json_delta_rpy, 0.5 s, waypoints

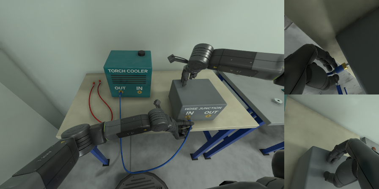R 501 -313 165, -5 -2 -100, 90 -43 -4, 23, tips 15 27 124, 23 63 125, 6 67 126, -10 40 66, -21 40 59. L 302 -291 55, -1 -99 -10, -2 -10 99, 13, tips 15 -33 125, 24 -61 126, 6 -61 125, -10 -40 66, -22 -39 60. Base. Head -9 46. Camera 75 -14 561, 68 -10 -73, -15 -99 0

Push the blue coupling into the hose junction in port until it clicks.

{"right": {"position": {"x": -4.5, "y": 1.5, "z": -19.1}, "rotation": {"roll": 0.1, "pitch": 2.4, "yaw": 0.5}, "grip": 0.35, "thumb": {"thumb_x": -0.2, "thumb_y": 0.0, "thumb_z": 0.0}, "index": {"index_x": 4.0, "index_y": 18.1, "index_z": 2.0}, "middle": {"middle_x": 0.0, "middle_y": 2.7, "middle_z": 1.0}, "ring": {"ring_x": 0.0, "ring_y": 0.0, "ring_z": 0.1}, "little": {"little_x": 0.3, "little_y": 0.1, "little_z": 0.0}}, "left": {"position": {"x": 1.0, "y": -0.5, "z": -0.2}, "rotation": {"roll": 0.0, "pitch": 0.1, "yaw": 0.0}, "grip": 0.04, "thumb": {"thumb_x": 0.0, "thumb_y": -3.4, "thumb_z": -0.7}, "index": {"index_x": -0.1, "index_y": 0.2, "index_z": -0.2}, "middle": {"middle_x": 0.0, "middle_y": 9.8, "middle_z": -0.1}, "ring": {"ring_x": -0.1, "ring_y": 0.0, "ring_z": -0.3}, "little": {"little_x": 0.2, "little_y": 0.1, "little_z": 0.1}}, "base": {"forward": 0.1, "left": 0.0, "turn_left": 0.0}}
